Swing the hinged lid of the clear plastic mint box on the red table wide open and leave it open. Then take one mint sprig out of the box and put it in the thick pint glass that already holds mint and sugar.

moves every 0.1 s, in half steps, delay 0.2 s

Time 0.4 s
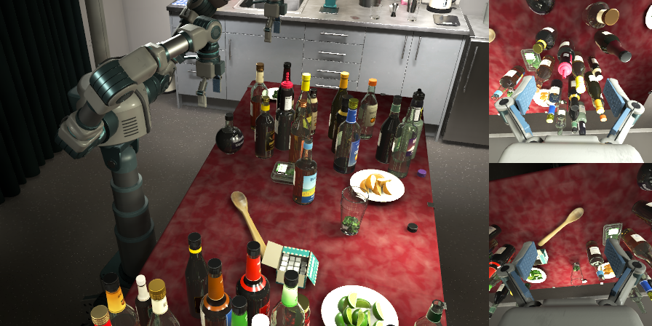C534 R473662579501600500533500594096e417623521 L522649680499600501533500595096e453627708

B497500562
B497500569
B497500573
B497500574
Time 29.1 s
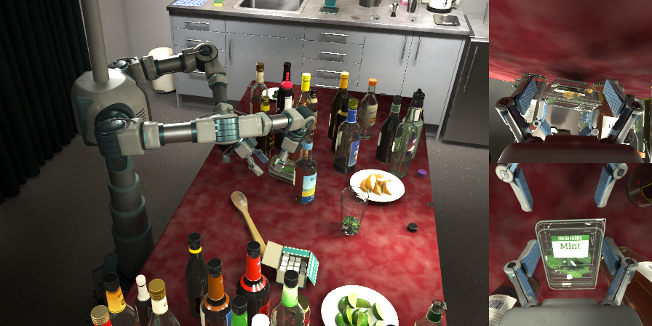C534 R532748615468594508525500597087e482684567 L517756617567570476521514597096e458676693

L525510494500502502500
L523506495
L519502496
L513500495e503502487
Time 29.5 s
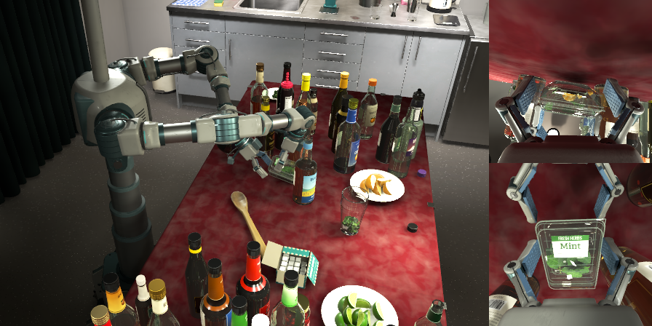C534 R532748615468594508525500597087e482684567 L523758616566571475522514597096e459677691

L509494496e502496489
L506490499e502498491
L502488500e500496498
L500488500e500494498
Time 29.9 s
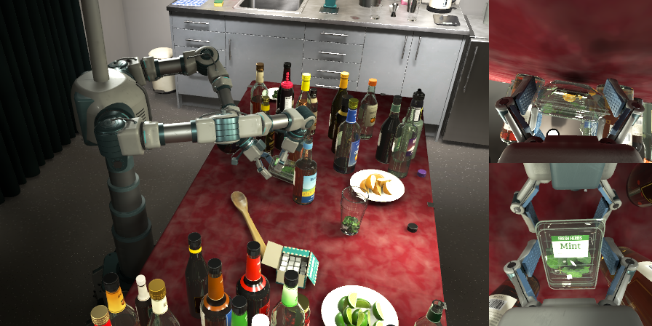C534 R532748615468594508525500597087e482683567 L526758615566571475522514597096e460677689

L500492500
hold
hold
hold
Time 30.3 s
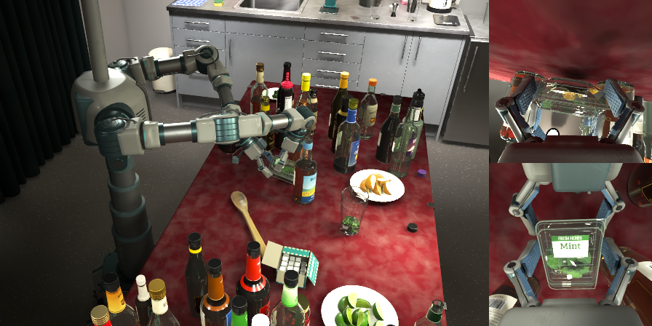C534 R532748615467594508525501597087e482683568 L526757615566571475522514597096e460676689

L496496499500500500460
L496496499500500500460
L498498498500500500460
hold
R494500499498500502510 L498498500
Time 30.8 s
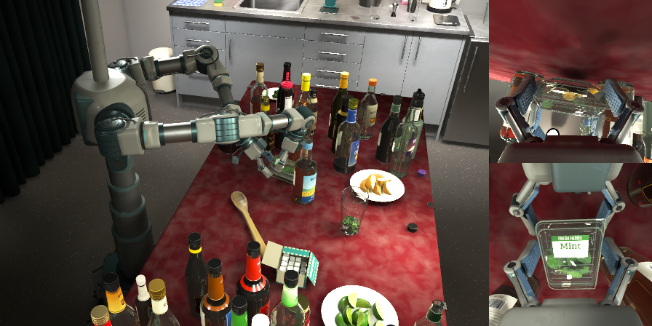C534 R532748614467594508524501597087e482683568 L526757615566571475522514597095e460676689

hold
hold
hold
hold
